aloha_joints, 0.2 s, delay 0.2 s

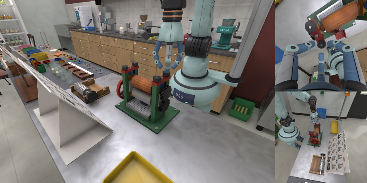R joints -6 -8 114 -1 63 154, 341 37 249, -1 0 -100, -85 -53 0, 39, tips 0 -28 146, 24 14 146, -23 14 147. Torso joints 208. Base. Camera 751 278 424, -61 -59 -52, -69 72 -1
[-0.109, -0.131, 1.995, -0.016, 1.104, 2.696, 0.28, 0.000, -0.028, 0.146, 0.024, 0.014, 0.146, -0.023, 0.014, 0.147, 0.208, 0.000, 0.000, 0.000]

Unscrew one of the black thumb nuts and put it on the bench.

[-0.104, -0.113, 2.039, -0.016, 1.043, 2.690, 0.19, 0.000, -0.022, 0.146, 0.019, 0.011, 0.146, -0.017, 0.010, 0.147, 0.208, 0.000, 0.000, 0.000]
